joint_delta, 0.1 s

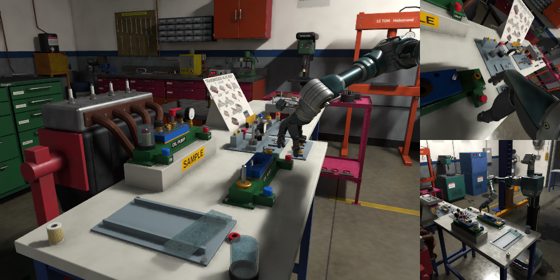R joints 87 76 -111 126 -143 83 -69, 439 -340 73, 1 -1 -100, 64 -76 2, 82, tips 15 -1 125, 23 95 127, 6 97 126, -10 40 66, -21 39 60. Torso joints 728. Base. Camera 268 651 392, 41 -87 -28, -91 -42 -1

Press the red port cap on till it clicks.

R499499499504495508503486t500509500i500495499m500489500r500500500l501500500
